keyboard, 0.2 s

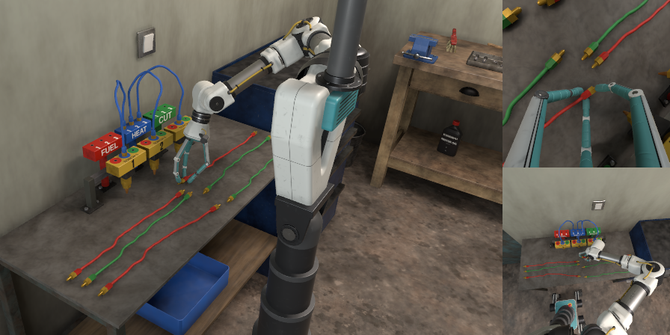R -145 915 1367, -19 95 -23, -97 -15 21, 23, tips 0 -14 200, 23 14 200, -11 6 200. Base. Camera 929, 4 53 85, 100 -8 0

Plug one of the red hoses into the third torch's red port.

> d1 r1 w1 k6 j5 x1 middle -2 2 1
